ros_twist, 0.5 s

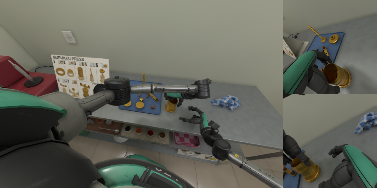R 456 -94 53, 36 79 -49, 91 -42 0, 83, tips 15 -2 125, 24 96 125, 6 96 125, -10 40 66, -21 39 60. L 492 0 87, -1 0 -100, -49 -87 1, 67, tips 15 -5 124, 24 -88 125, 6 -88 125, -10 -41 66, -21 -39 60. Base. Head 23 46. Camera 102 32 559, 59 27 -76, 39 -92 -3

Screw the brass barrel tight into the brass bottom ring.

right_twist: {linear: {x: 0.000, y: 0.000, z: 0.000}, angular: {x: 0.00, y: 0.00, z: 0.00}}
right_gripper: {position: 0.083}
right_thumb: {thumb_x: 0.000, thumb_y: 0.000, thumb_z: 0.000}
right_index: {index_x: 0.000, index_y: 0.000, index_z: 0.000}
right_middle: {middle_x: 0.000, middle_y: 0.000, middle_z: 0.000}
right_ring: {ring_x: 0.000, ring_y: 0.000, ring_z: 0.000}
right_little: {little_x: 0.000, little_y: 0.000, little_z: 0.000}
left_twist: {linear: {x: -0.001, y: 0.000, z: -0.001}, angular: {x: 0.00, y: 0.00, z: 0.00}}
left_gripper: {position: 0.037}
left_thumb: {thumb_x: 0.000, thumb_y: -0.030, thumb_z: 0.000}
left_index: {index_x: 0.000, index_y: 0.019, index_z: 0.000}
left_middle: {middle_x: 0.000, middle_y: 0.026, middle_z: 0.000}
left_ring: {ring_x: 0.000, ring_y: 0.000, ring_z: 0.000}
left_little: {little_x: 0.000, little_y: 0.000, little_z: 0.000}
cmd_vel: {linear: {x: 0.000, y: 0.000}, angular: {z: 0.000}}
head: {pan: 0.00, tilt: 0.00}
